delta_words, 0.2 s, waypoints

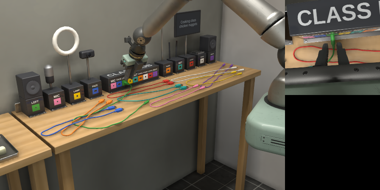R -73 431 1391, -29 88 36, 78 0 63, 19. Camera 497, -1 35 94, 100 3 0

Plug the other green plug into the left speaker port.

R right 7 up 8 near 18 tipaway 1 cw 8
